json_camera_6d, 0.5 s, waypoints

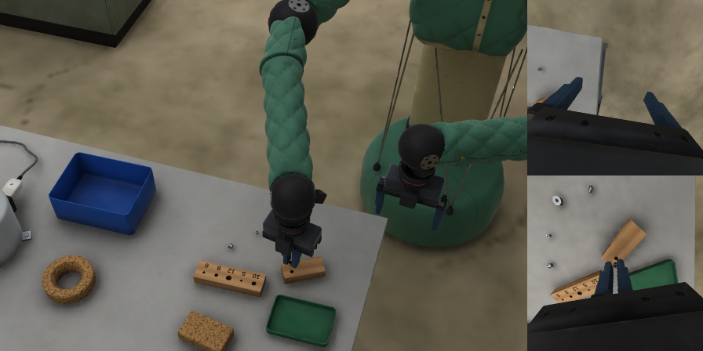R 59 178 1475, 2 66 75, 89 34 -32, 9. L 303 84 1479, 2 66 75, 92 27 -27, 110. Camera 1286, -2 -66 -75
{"right": {"position": [0.059, 0.178, 1.475], "rotation": [0.463, -0.671, 0.580, 0.886, 0.336, -0.319], "gripper": 0.009}, "left": {"position": [0.303, 0.084, 1.479], "rotation": [0.383, -0.697, 0.607, 0.924, 0.273, -0.270], "gripper": 0.110}}

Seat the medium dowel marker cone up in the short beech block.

{"right": {"position": [0.061, 0.190, 1.486], "rotation": [0.463, -0.667, 0.583, 0.886, 0.337, -0.318], "gripper": 0.006}, "left": {"position": [0.303, 0.083, 1.479], "rotation": [0.383, -0.696, 0.607, 0.924, 0.273, -0.269], "gripper": 0.110}}
